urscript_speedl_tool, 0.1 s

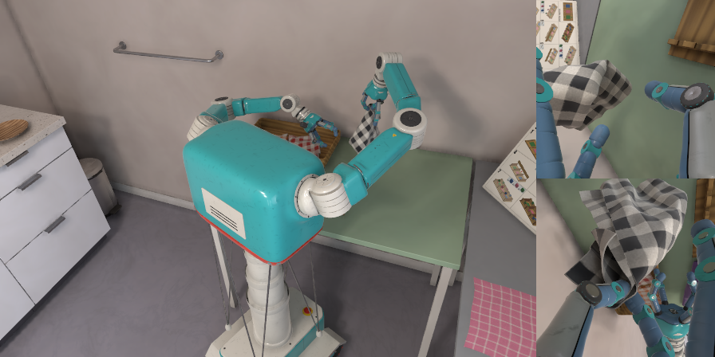R 311 778 1349, -18 94 29, -98 -14 -14, 0, tips 0 -4 122, 76 0 122, 0 6 121, -75 0 122. L 164 906 1353, 68 55 -49, -70 29 -65, 50, tips 0 32 123, 92 0 112, 0 -32 123, -93 0 111. Base. Camera 1095, -6 62 78, 100 9 0

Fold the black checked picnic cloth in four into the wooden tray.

speedl(in_tool([0.020, 0.004, -0.010, -0.08, 0.02, -0.21]), a=5) # right
rq_move(255) # right
set_thumb([0.000, 0.000, 0.000]) # right
set_index([0.000, 0.000, 0.000]) # right
set_middle([0.000, 0.000, 0.000]) # right
set_ring([0.000, 0.000, 0.000]) # right
speedl(in_tool([0.013, -0.006, 0.013, 0.03, 0.14, -0.24]), a=5) # left
rq_move(154) # left
set_thumb([0.000, 0.000, 0.000]) # left
set_index([0.000, 0.000, 0.000]) # left
set_middle([0.000, 0.000, 0.000]) # left
set_ring([0.000, 0.000, 0.000]) # left
set_base([0.000, 0.000, 0.00])
